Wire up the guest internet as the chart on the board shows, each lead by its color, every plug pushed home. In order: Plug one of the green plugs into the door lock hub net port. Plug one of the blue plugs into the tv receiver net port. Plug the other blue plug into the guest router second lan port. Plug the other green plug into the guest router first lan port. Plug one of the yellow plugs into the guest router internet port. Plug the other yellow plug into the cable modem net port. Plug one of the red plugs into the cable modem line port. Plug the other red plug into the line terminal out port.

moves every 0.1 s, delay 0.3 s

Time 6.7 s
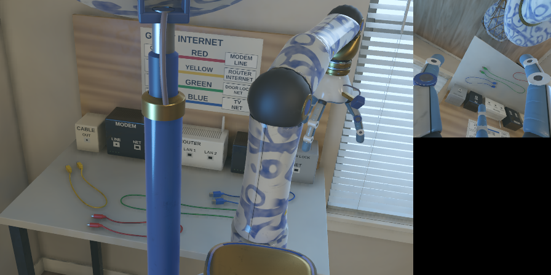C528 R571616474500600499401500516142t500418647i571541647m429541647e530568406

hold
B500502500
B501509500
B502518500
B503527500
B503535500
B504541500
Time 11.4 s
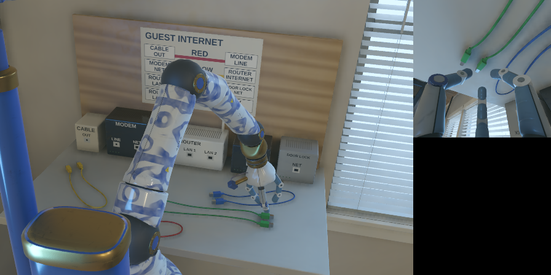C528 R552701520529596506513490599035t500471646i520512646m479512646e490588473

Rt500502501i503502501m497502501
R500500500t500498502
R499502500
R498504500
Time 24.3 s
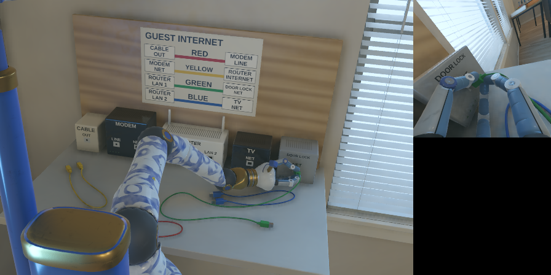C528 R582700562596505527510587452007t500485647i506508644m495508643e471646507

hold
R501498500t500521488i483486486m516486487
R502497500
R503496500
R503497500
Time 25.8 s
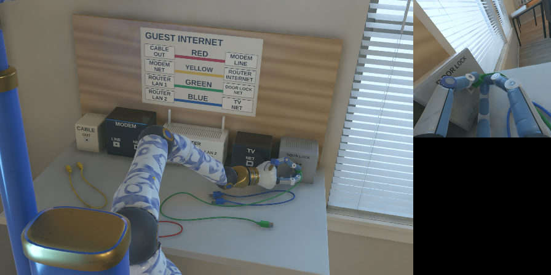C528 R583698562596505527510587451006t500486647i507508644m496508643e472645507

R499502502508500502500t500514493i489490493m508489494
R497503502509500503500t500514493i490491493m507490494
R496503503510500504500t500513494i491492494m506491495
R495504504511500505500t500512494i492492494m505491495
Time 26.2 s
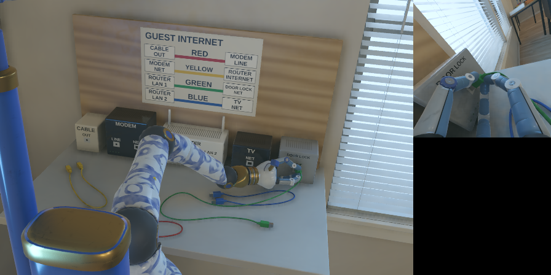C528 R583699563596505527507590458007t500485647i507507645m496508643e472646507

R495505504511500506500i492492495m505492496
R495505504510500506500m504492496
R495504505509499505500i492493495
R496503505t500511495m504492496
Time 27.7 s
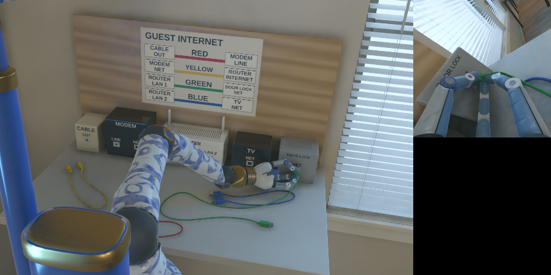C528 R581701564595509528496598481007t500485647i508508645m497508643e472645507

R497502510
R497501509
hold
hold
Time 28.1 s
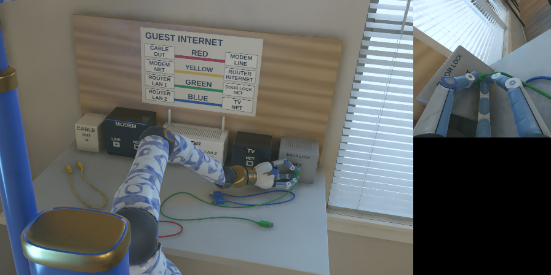C528 R581702565595508529497598482007t500485647i509508645m497508643e473646507

R499500509
R500500510
R500500510
R499500510499497500500
R498500507
R498500504
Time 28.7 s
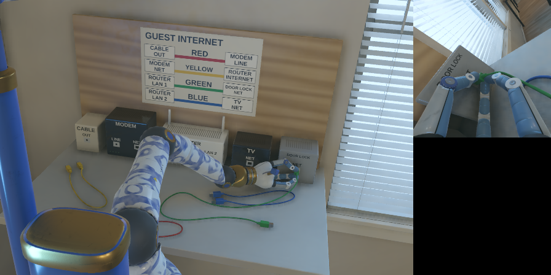C528 R581702566595509529497598482007t500486647i509508645m497508643e473646507

R498501502
R497501501
hold
hold
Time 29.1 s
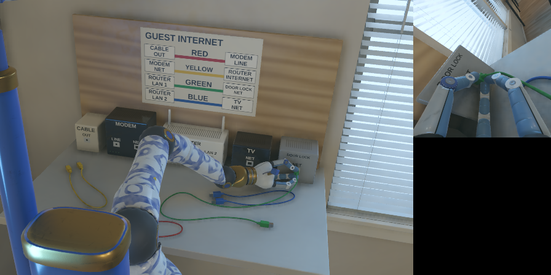C528 R581701565595509530497598482007t500486647i508508645m497508644e472645507

R497500501t500528482m523482478
R496500501t500520488i481486485m515487486
Rt500504496i498496497m498497498
R495501500t500492499i512503501m485505502
R493500498t500490500i514505502m483506503
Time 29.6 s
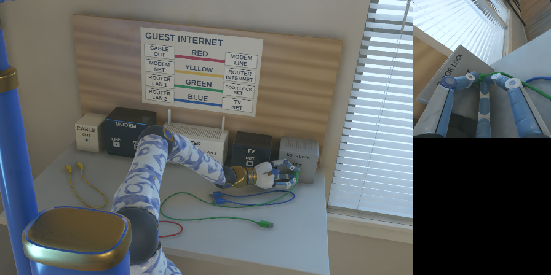C528 R581701565595509530497598481007t500485647i508508645m497508644e471645507

R491499495t500490501i516505503m483505504
R490499493t500496500i512505502m492501501
R488499493i509503501m498499500
R489499494t500501500i506502501
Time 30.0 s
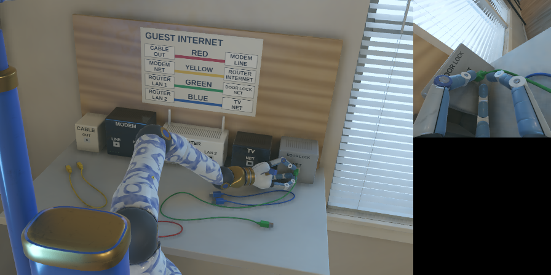C528 R578701565595509531497598481030t500476647i518512646m481513646e469644507

R492499495i501500500
R496500497i496498500
Ri495498499
hold
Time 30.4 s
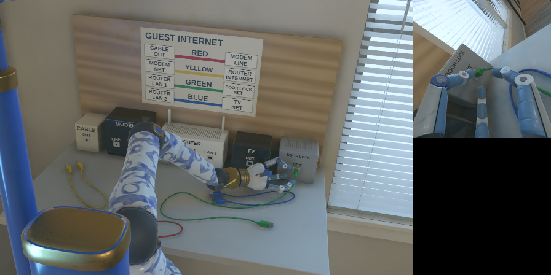C528 R574701562595509531497598481037t500475647i527514647m479512646e465642506

hold
R497494497500498502500i499500500
R494489493500495505500
R490484488500491510500
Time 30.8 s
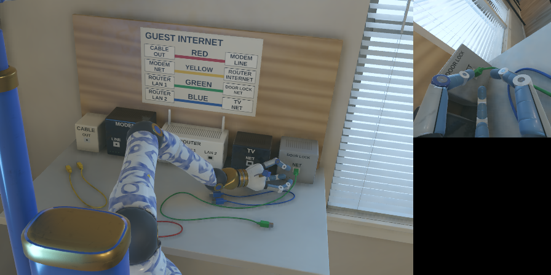C528 R573701562595509531497598481034t500475647i522512646m479512646e465642506

R486481485500488514500m500501500
R481480481499484518500
R478482482498482521500
R480487487497484519500
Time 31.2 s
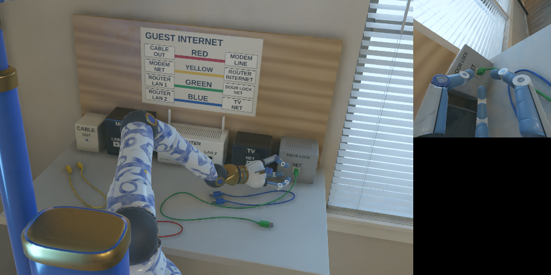C528 R569695558588521543487597480034t500475647i522513646m479512646e461627503

R484493491496487515500e548448460
R487497493496488513500e567455451
R488494494496488512500e578462441
R487490496496487512500e574473437
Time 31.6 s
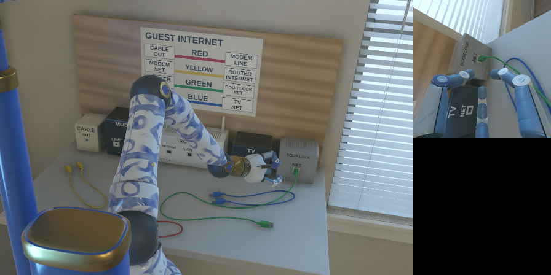C528 R559691552568543559468590471034t500475647i522513646m479513646e475600488

R485490498495485512500e560484441
R485491497494484513500e545491449
R481494496491482515500e533495457
R478495495488480517500e523497467
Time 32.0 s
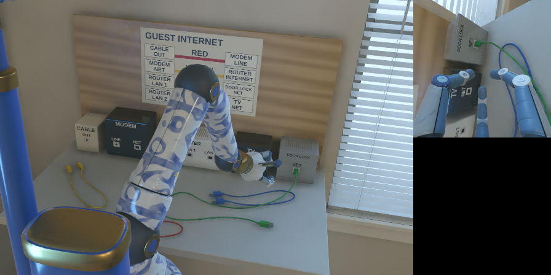C528 R552690550549557565459582459034t500475647i522513646m479513646e503588465

R476497496485478518500e511499484
R475499497483477517500e499500503
R474501499482477515500e490504519
R475502499481478513500e486508530
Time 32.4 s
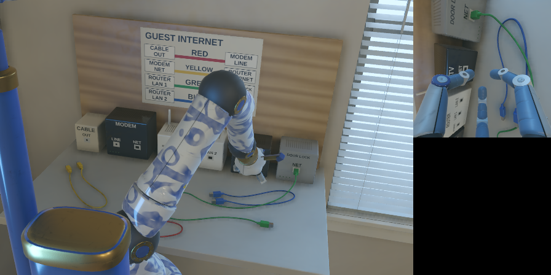C528 R542689548517576562457563435034t500475647i522513646m479513646e511586453

R476504499479478510500e485514537
R476507500478478508500e485520542
R477510501478478506500e484526546
R478513502478479504500e482531547
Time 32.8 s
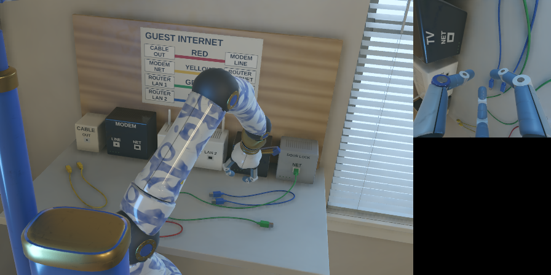C528 R531691546485591539473534410034t500475647i522513646m479513646e506589463

R481514502480481502500e481533543
R485514502483483500500e482533537
R490511501488487499500e486526526
R494509501493492500500e491518517
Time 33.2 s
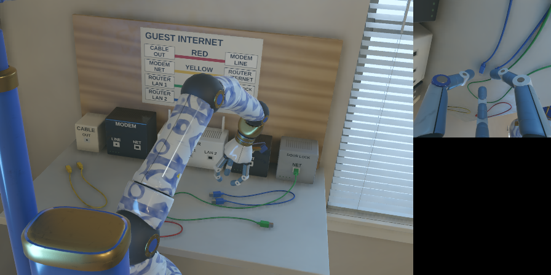C528 R521696545473596502501503400034t500475647i522513646m479513646e499601482

R497505501497496500500
hold
hold
hold
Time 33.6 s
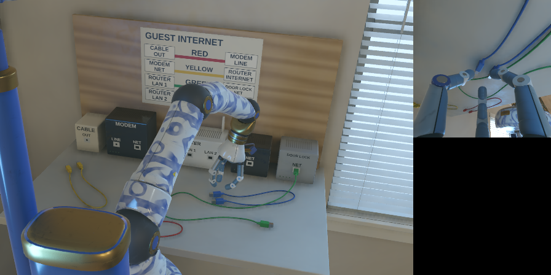C528 R518700545474596487514490401034t500475647i522513646m479513646e495608490

R500501500
R500503500500499500500
R500505500500498500500e497504504
R500505500e495505505
R500505500500499500500e495505505
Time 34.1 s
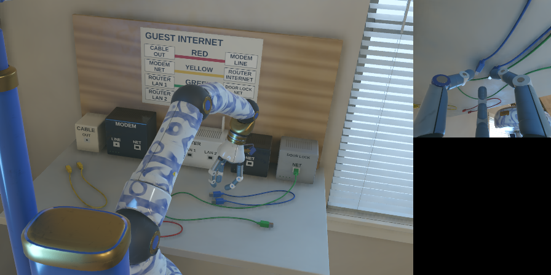C528 R518700545474596487514490402034t500475647i522513646m479513646e495609490

R500505499500498500500e496504504
R500506500e497504504
R500506500500499500500e497504504
R500505500500499500500e496505504
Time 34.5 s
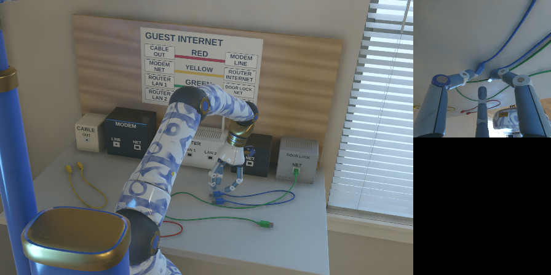C528 R518703545474596486517490402034t500475647i522513646m479513646e493611492

R500505499500498500500e496505504
R500505499e496504503
R500505500e496504504
R500506500e496504504
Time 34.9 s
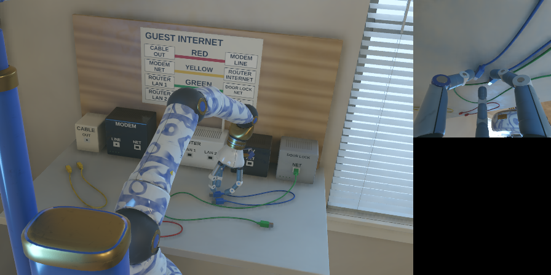C528 R519705545474596485519490402034t500475647i522513646m479513646e491613494

R500506500e496504503
R499505500e496504503
R498504500e495503503
R498503500e495503503
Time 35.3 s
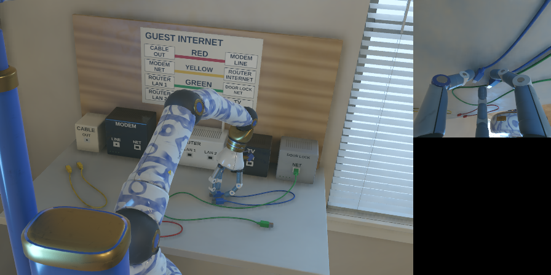C528 R518708545475596485520490402034t500475647i522513646m479513646e490615495

R498503499e495503503
R500500500
hold
hold
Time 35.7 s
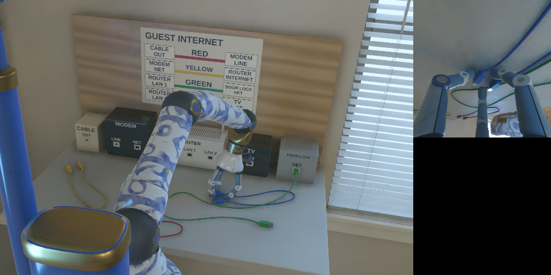C528 R518709545475596485520490402034t500475647i521513646m479513646e488616496

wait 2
Ri501500501
hold
R500501499
R500502499t500501500i500500501
R500503500t500505500i496498500m503497500
Rt500505500
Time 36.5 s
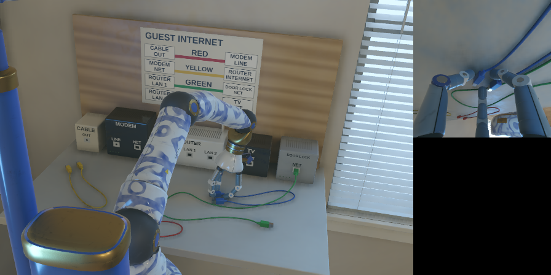C528 R518709545475596485520490402033t500475647i521512647m479513646e487616496

Rt500505500i496498500m504497500
Rt500505500i497498501m504498500
Rt500505500i498498501m504498500
Rt500505500i497497501m504498500
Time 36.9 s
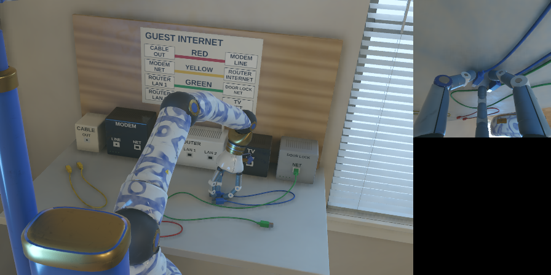C528 R518710545475596485519490402025t500480647i517511646m481511646e488616497

Rt500500499i497497500m499500500
Rt500502499i499499499m502499499
R499500500t500513494i486491492m515491492
R499498500t500523488i476485482m527484482
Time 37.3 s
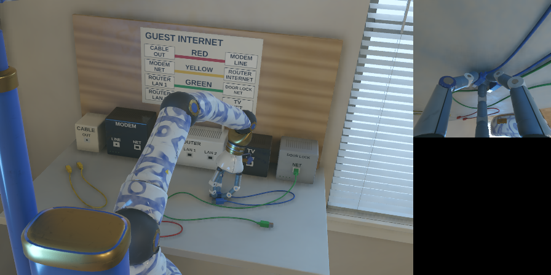C528 R518709545475596485519490402018t500484647i513509647m484510647e488616497

R500493500t500524486i474483480m527483480
R500486500t500520489i482486486m516487488
R500481500
R500478500
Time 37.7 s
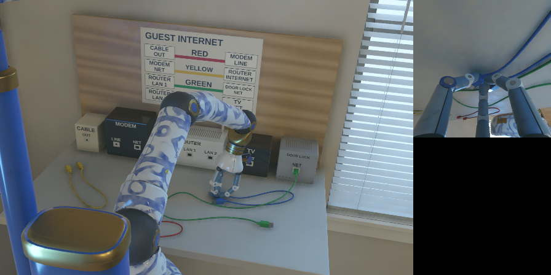C528 R518708545475596485520490402007t500485646i507508644m495508643e487616496

R500479499
R500484499
R500490500
hold
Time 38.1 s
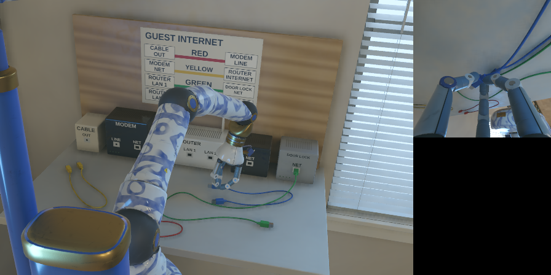C528 R518700545475596485519490402006t500485646i506507643m495508643e487612494

R501499500
hold
hold
hold
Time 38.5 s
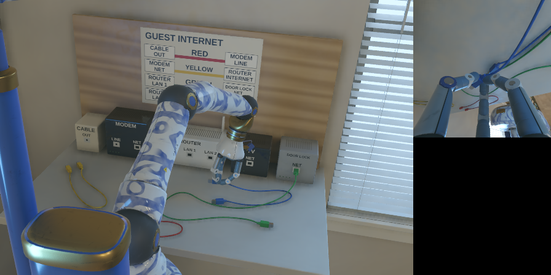C528 R518697545475596485520490402006t500485646i506507643m495508643e486611494

R500497500501502500500
R501494499504506500500
R503491499509510499500
R506488499513513498500
R508487500518516496500t500521488i483486486m515487487
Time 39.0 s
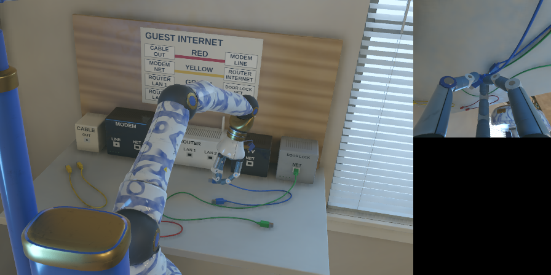C528 R518696545474596488516492402006t500485646i506507643m495508643e486609493

R508488500521518494500t500524486i480485483m518485485
R508490501523518492500t500526484i478483480m520483482
R509492502523518489500t500527483i476483479m522483480
R510494502522519487500
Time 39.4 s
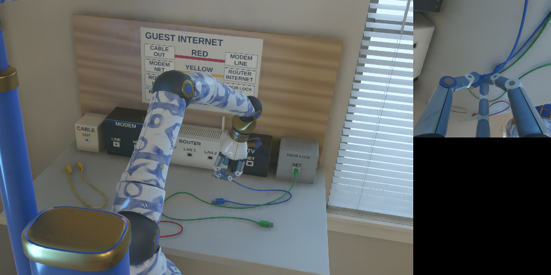C528 R521692546480596518493517402006t500485646i506507643m495508643e483595483

R509496502520518486500i477483479
R507498501514513488500
R505499501509509491500
R503499502506507493500t500525485i479484482m519484483
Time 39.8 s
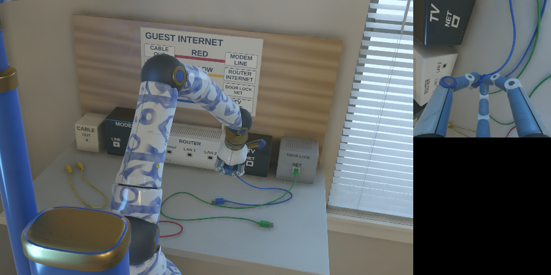C528 R526689548505587550475549417006t500486646i505507643m495508643e480584470

R503499503506506493500t500520489i485488488m514487489
R502500502505506494500
R503501500504506494500
R503502502505507492500i484487487m515487488
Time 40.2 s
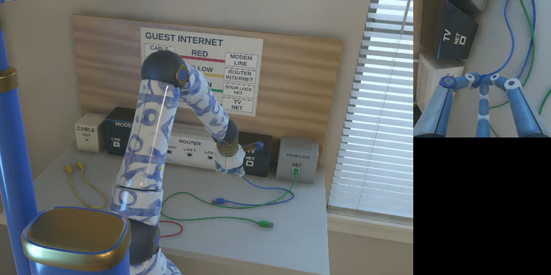C528 R528688548521579557472561426006t500485646i505507643m495508643e482581466

R506500505507509488500t500523486i481485484m518485485
R507498506508511486500t500526484i479484481m520484482
R508497507509513483500t500527483i477483479m522483480
R509499509509515479500
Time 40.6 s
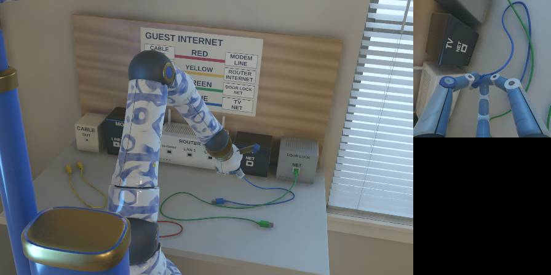C528 R530690548535572559472569433006t500485646i505507643m495508643e467585473

R509500512508517475500
R509501514506519473500
R509503516504519472500
R508507520502518473500
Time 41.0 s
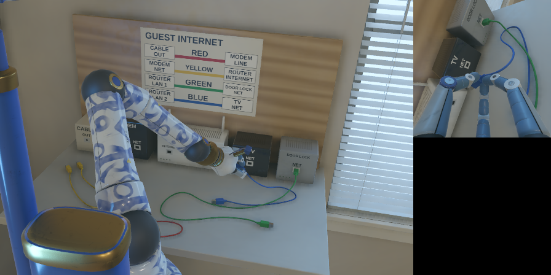C528 R535689551565553555480582446005t500486646i505506643m495508643e436609487

R508510521500516475500
R507511520498514478500
R505510517498511482500
R504508512498508488500
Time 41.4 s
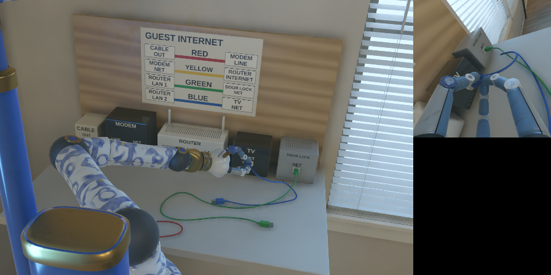C528 R540690558591522535498587450005t500486646i505506643m495508643e418659491

R502505507498504493500t500526484i478484481m521483482
R501502504t500520489i485488488m515487489
Rm514487489
hold
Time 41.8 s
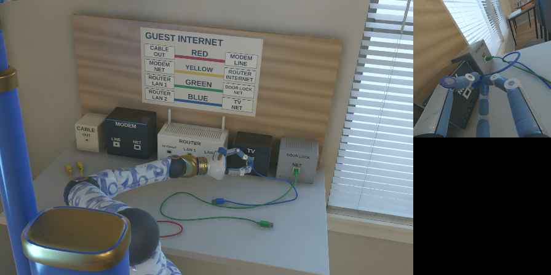C528 R542693562597506522507585447005t500486646i505506643m495508643e425679491

hold
R500500500501500500500
R500502502501501499500
R500504503501501499500
R500505504501501500500
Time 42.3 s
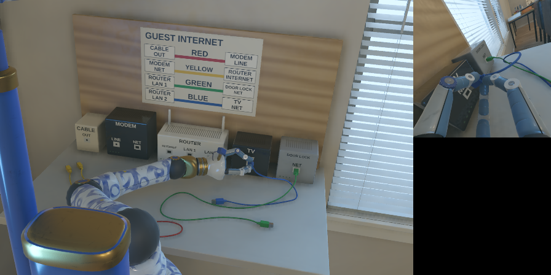C528 R542693563597505523508585447006t500485646i505506643m494508643e426680491

R500504504501501500500
R500504504501501500500e505498504
R500504504502501500500e505497504
R500504504502501500500e505498504
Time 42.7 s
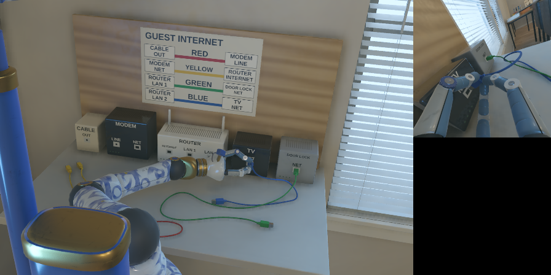C528 R542695564598504521508585448006t500485646i505506643m494508643e428682491

R500505503501501500500e505499504
R499504504501501500500e505499504
R500504504501501500500e505499503
R500504504501502500500e506498504
